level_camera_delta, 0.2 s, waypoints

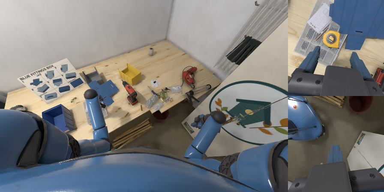R 381 740 224, -17 98 9, 46 0 89, 0. L -395 709 402, -27 93 26, 70 0 72, 79. Base. Camera 1684, 0 83 55, 100 0 0

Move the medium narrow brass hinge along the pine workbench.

R500500500499501500500 L543500526500509500500 B502503543
